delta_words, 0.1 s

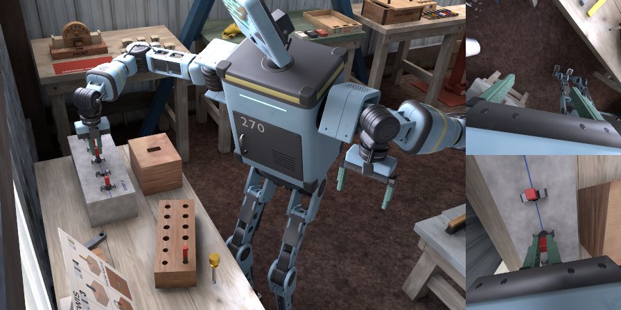R -461 939 1379, 1 100 -1, 91 -1 42, 14. L 354 734 914, 0 100 0, -81 0 58, 110. Base. Camera 1095, 2 56 83, 100 -3 0

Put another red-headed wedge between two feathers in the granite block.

R down 9 tipaway 0 close 14 L right 0 B500500500
